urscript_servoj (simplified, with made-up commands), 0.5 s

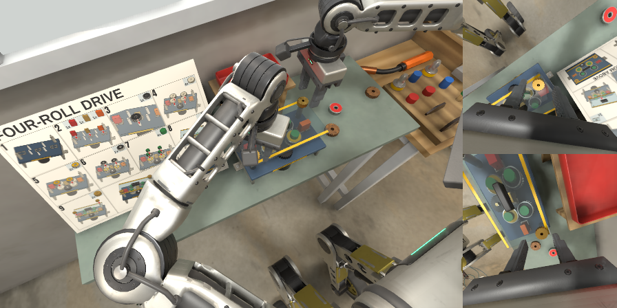R joints 120 22 -107 83 -62 89 159, 474 -84 158, 0 0 -100, 97 -22 0, 50. L joints 102 34 -78 101 103 -106 -162, 414 118 159, 1 1 -100, 80 60 1, 52. Torso joints 324. Camera 211 267 624, 42 -20 -89, -51 -86 -4
right: servoj([2.0922, 0.3791, -1.8719, 1.4405, -1.0824, 1.5480, 2.7779])
right: rq_move(140)
left: servoj([1.7806, 0.5867, -1.3683, 1.7701, 1.8031, -1.8464, -2.8336])
left: rq_move(135)
set_torso([0.324])

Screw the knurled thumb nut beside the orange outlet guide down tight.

right: servoj([2.2285, 0.6434, -1.7960, 1.8111, -1.0286, 1.6304, 2.6631])
right: rq_move(67)
left: servoj([1.9644, 0.8274, -1.4327, 1.8564, 1.9543, -1.8964, -2.6497])
left: rq_move(45)
